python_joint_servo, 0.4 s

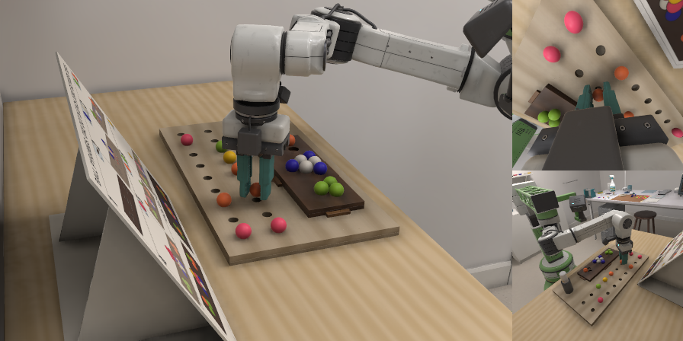R joints 22 100 -80 97 102 -98 8, 854 190 41, 0 0 -100, 93 -37 0, 23. Torso joints 196. Camera 954 1120 532, -10 -89 -44, -99 10 1
arm.servo_j([0.387, 1.754, -1.399, 1.694, 1.778, -1.713, 0.148])
arm.gripper.move(0.023)
torso.move(0.196)

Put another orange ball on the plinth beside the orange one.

arm.servo_j([0.557, 1.809, -1.302, 1.838, 1.877, -1.756, 0.125])
arm.gripper.move(0.020)
